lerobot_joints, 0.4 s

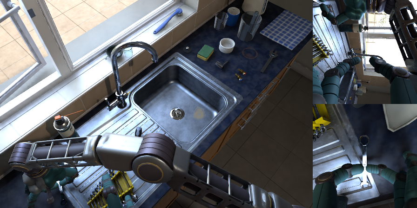R joints 15 58 6 49 -25 70 -28, 881 -418 178, 1 1 -100, 91 41 1, 4, tips 0 -18 208, 37 134 228, 0 15 210, -37 136 228. L joints 28 77 70 126 8 -30 86, 614 -359 423, 41 -90 -13, 6 -11 99, 28, tips 0 29 232, 37 -164 207, 0 -27 235, -37 -164 207. Torso joints 74. Camera 440 -134 1301, 1 -53 -85, -100 0 -1
{"right_j1.pos": 15.1, "right_j2.pos": 58.0, "right_j3.pos": 5.5, "right_j4.pos": 49.3, "right_j5.pos": -25.2, "right_j6.pos": 69.5, "right_j7.pos": -28.5, "right_grip.pos": 2, "right_thumb_x.pos": 0.0, "right_thumb_y.pos": -17.7, "right_thumb_z.pos": 207.8, "right_index_x.pos": 36.8, "right_index_y.pos": 133.7, "right_index_z.pos": 228.3, "right_middle_x.pos": 0.0, "right_middle_y.pos": 14.6, "right_middle_z.pos": 209.7, "right_ring_x.pos": -36.8, "right_ring_y.pos": 135.8, "right_ring_z.pos": 227.5, "left_j1.pos": 27.6, "left_j2.pos": 77.4, "left_j3.pos": 69.7, "left_j4.pos": 125.8, "left_j5.pos": 8.2, "left_j6.pos": -30.4, "left_j7.pos": 85.6, "left_grip.pos": 14, "left_thumb_x.pos": 0.0, "left_thumb_y.pos": 29.3, "left_thumb_z.pos": 231.8, "left_index_x.pos": 36.8, "left_index_y.pos": -163.9, "left_index_z.pos": 206.7, "left_middle_x.pos": 0.0, "left_middle_y.pos": -27.2, "left_middle_z.pos": 234.7, "left_ring_x.pos": -36.8, "left_ring_y.pos": -163.8, "left_ring_z.pos": 206.7, "t1.pos": 74.4}

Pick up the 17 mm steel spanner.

{"right_j1.pos": 14.0, "right_j2.pos": 57.1, "right_j3.pos": 5.4, "right_j4.pos": 47.2, "right_j5.pos": -25.0, "right_j6.pos": 73.2, "right_j7.pos": -28.8, "right_grip.pos": 0, "right_thumb_x.pos": 0.0, "right_thumb_y.pos": -10.6, "right_thumb_z.pos": 204.8, "right_index_x.pos": 36.9, "right_index_y.pos": 126.2, "right_index_z.pos": 231.6, "right_middle_x.pos": 0.0, "right_middle_y.pos": 6.1, "right_middle_z.pos": 204.9, "right_ring_x.pos": -36.9, "right_ring_y.pos": 131.4, "right_ring_z.pos": 229.3, "left_j1.pos": 27.6, "left_j2.pos": 77.3, "left_j3.pos": 69.7, "left_j4.pos": 125.9, "left_j5.pos": 8.3, "left_j6.pos": -30.5, "left_j7.pos": 85.6, "left_grip.pos": 14, "left_thumb_x.pos": 0.0, "left_thumb_y.pos": 29.9, "left_thumb_z.pos": 232.0, "left_index_x.pos": 36.9, "left_index_y.pos": -164.7, "left_index_z.pos": 206.8, "left_middle_x.pos": 0.0, "left_middle_y.pos": -27.3, "left_middle_z.pos": 234.7, "left_ring_x.pos": -36.9, "left_ring_y.pos": -163.7, "left_ring_z.pos": 206.8, "t1.pos": 74.5}
